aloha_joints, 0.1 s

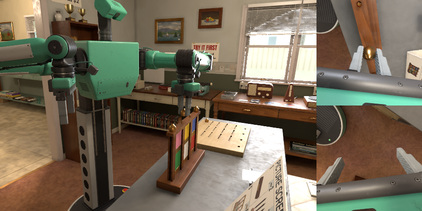R joints 103 81 -93 123 -83 97 -12, 436 -411 320, 0 0 -100, 82 -58 0, 110. L joints 89 14 -84 85 89 -95 156, 608 -17 283, 0 0 -100, 100 -9 0, 25. Torso joints 722. Base. Camera 1106 -704 527, -66 71 -25, 73 68 1
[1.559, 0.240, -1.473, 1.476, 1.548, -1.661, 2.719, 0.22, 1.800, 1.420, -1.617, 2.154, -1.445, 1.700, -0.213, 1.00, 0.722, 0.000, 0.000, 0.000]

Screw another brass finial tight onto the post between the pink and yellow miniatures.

[1.547, 0.229, -1.480, 1.468, 1.536, -1.651, 2.722, 0.00, 1.800, 1.420, -1.618, 2.154, -1.445, 1.700, -0.214, 1.00, 0.722, 0.000, 0.000, 0.000]
